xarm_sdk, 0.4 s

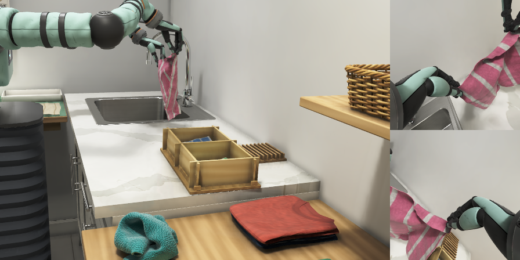R 596 -73 315, 25 1 -97, 97 4 25, 0, tips 14 34 106, 19 44 106, 4 40 106. L 586 108 249, 8 -40 -91, -99 8 -12, 0, tips 14 -37 105, 19 -46 106, 4 -40 105. Base. Camera 167 -1450 443, 33 90 -27, 94 -34 3
right.set_servo_cartesian([595.5, -72.6, 315.0, 165.7, 0.0, 92.4])
right.set_gripper_position(0)
right.move_thumb(14.0, 33.9, 105.7)
right.move_index(18.8, 44.1, 106.1)
right.move_middle(3.9, 40.0, 106.0)
left.set_servo_cartesian([585.8, 108.2, 248.5, -172.4, -22.8, -97.3])
left.set_gripper_position(0)
left.move_thumb(13.8, -37.3, 105.3)
left.move_index(19.4, -45.9, 106.5)
left.move_middle(3.6, -39.5, 104.6)
base.move(0.0, 0.0, 0.0)

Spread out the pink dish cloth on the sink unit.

right.set_servo_cartesian([610.6, -75.7, 301.5, 165.5, 0.2, 91.0])
right.move_thumb(13.4, 48.2, 100.8)
right.move_index(17.3, 35.3, 102.9)
right.move_middle(4.1, 34.8, 103.1)
left.set_servo_cartesian([606.3, 114.0, 269.0, -169.4, -10.9, -94.0])
left.set_gripper_position(2)
left.move_thumb(13.9, -51.2, 100.0)
left.move_index(17.3, -35.0, 102.1)
left.move_middle(3.9, -37.4, 103.7)
base.move(0.1, 0.0, 0.0)
